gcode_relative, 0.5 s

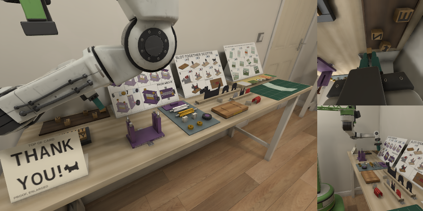R 749 85 73, 2 -35 -94, 100 6 0, 13. Base. Camera 9 172 414, 76 -46 -46, -54 -84 -4

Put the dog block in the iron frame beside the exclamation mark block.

G91 G1 X-65.8 Y89.5 Z11.4 A0.0 B0.2 C-45.4 S6.8
